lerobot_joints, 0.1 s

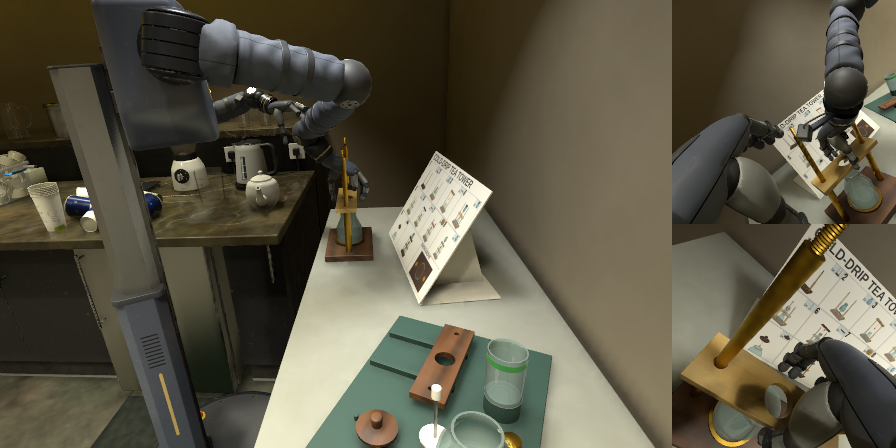R joints 76 -1 -115 89 45 -89 130, 476 44 1015, 0 -2 -100, 90 -44 1, 66, tips 15 6 124, 24 87 125, 6 87 125, -10 40 65, -21 39 59. L joints -17 48 20 120 108 -60 -47, 405 256 1191, 20 -52 -83, -53 65 -54, 96, tips 15 12 123, 21 -106 124, 4 -106 125, -13 -107 122, -28 -104 102. Torso joints 925. Camera 27 -992 1383, 34 86 -37, 92 -39 -7
{"right_j1.pos": 76.3, "right_j2.pos": -1.0, "right_j3.pos": -115.0, "right_j4.pos": 89.4, "right_j5.pos": 44.9, "right_j6.pos": -89.2, "right_j7.pos": 129.6, "right_grip.pos": 69, "right_thumb_x.pos": 15.4, "right_thumb_y.pos": 6.4, "right_thumb_z.pos": 124.3, "right_index_x.pos": 23.9, "right_index_y.pos": 87.3, "right_index_z.pos": 125.3, "right_middle_x.pos": 6.1, "right_middle_y.pos": 87.5, "right_middle_z.pos": 125.3, "right_ring_x.pos": -9.8, "right_ring_y.pos": 40.0, "right_ring_z.pos": 64.5, "right_little_x.pos": -21.1, "right_little_y.pos": 38.9, "right_little_z.pos": 58.8, "left_j1.pos": -17.3, "left_j2.pos": 48.2, "left_j3.pos": 19.6, "left_j4.pos": 120.2, "left_j5.pos": 108.0, "left_j6.pos": -59.5, "left_j7.pos": -47.0, "left_grip.pos": 100, "left_thumb_x.pos": 15.1, "left_thumb_y.pos": 12.0, "left_thumb_z.pos": 123.1, "left_index_x.pos": 21.1, "left_index_y.pos": -105.7, "left_index_z.pos": 124.2, "left_middle_x.pos": 4.0, "left_middle_y.pos": -106.2, "left_middle_z.pos": 125.3, "left_ring_x.pos": -12.5, "left_ring_y.pos": -106.9, "left_ring_z.pos": 121.5, "left_little_x.pos": -28.1, "left_little_y.pos": -104.4, "left_little_z.pos": 102.2, "t1.pos": 925.2}

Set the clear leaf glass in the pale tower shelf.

{"right_j1.pos": 78.9, "right_j2.pos": 0.4, "right_j3.pos": -112.3, "right_j4.pos": 91.1, "right_j5.pos": 46.9, "right_j6.pos": -90.9, "right_j7.pos": 127.7, "right_grip.pos": 70, "right_thumb_x.pos": 15.4, "right_thumb_y.pos": 5.5, "right_thumb_z.pos": 124.3, "right_index_x.pos": 23.9, "right_index_y.pos": 87.3, "right_index_z.pos": 125.3, "right_middle_x.pos": 6.1, "right_middle_y.pos": 87.5, "right_middle_z.pos": 125.4, "right_ring_x.pos": -9.8, "right_ring_y.pos": 40.0, "right_ring_z.pos": 65.3, "right_little_x.pos": -20.9, "right_little_y.pos": 38.9, "right_little_z.pos": 58.9, "left_j1.pos": -17.3, "left_j2.pos": 48.2, "left_j3.pos": 19.5, "left_j4.pos": 120.2, "left_j5.pos": 108.0, "left_j6.pos": -59.5, "left_j7.pos": -47.0, "left_grip.pos": 100, "left_thumb_x.pos": 15.0, "left_thumb_y.pos": 12.0, "left_thumb_z.pos": 123.1, "left_index_x.pos": 21.1, "left_index_y.pos": -105.6, "left_index_z.pos": 124.2, "left_middle_x.pos": 4.0, "left_middle_y.pos": -106.2, "left_middle_z.pos": 125.3, "left_ring_x.pos": -12.6, "left_ring_y.pos": -106.9, "left_ring_z.pos": 121.5, "left_little_x.pos": -28.2, "left_little_y.pos": -104.3, "left_little_z.pos": 102.2, "t1.pos": 925.2}
